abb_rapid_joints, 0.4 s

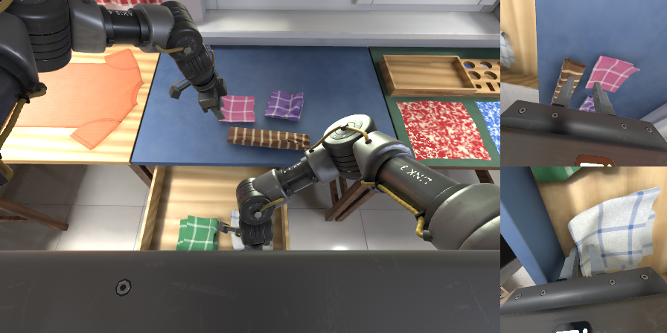R joints 57 -4 -123 95 -60 -35 100, 257 -6 700, -1 4 -100, 100 -1 -1, 20. L joints 90 11 -119 73 -49 7 -111, 621 90 904, 11 -20 -97, 99 7 10, 35. Torso joints 810. Base. Head 0 62. Camera 115 0 1486, 47 0 -88, 0 -100 0
T_ROB_R: MoveAbsJ [57.0,-4.3,-122.8,94.8,-60.2,-34.9,99.5], vmax, fine, tool0;
T_ROB_R: g_MoveTo 20.0;
T_ROB_L: MoveAbsJ [90.4,11.1,-118.6,72.9,-49.5,7.5,-110.9], vmax, fine, tool0;
T_ROB_L: g_MoveTo 35.4;
Set_torso [809.6];
Set_base [0.0,0.0,0.0];
Set_head [-0.1,61.9];

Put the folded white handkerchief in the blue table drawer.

T_ROB_R: MoveAbsJ [58.0,-3.7,-121.0,96.6,-61.9,-31.5,100.4], vmax, fine, tool0;
T_ROB_R: g_MoveTo 24.5;
T_ROB_L: MoveAbsJ [90.4,11.1,-118.6,72.8,-49.5,7.5,-110.9], vmax, fine, tool0;
Set_head [-0.2,62.0];
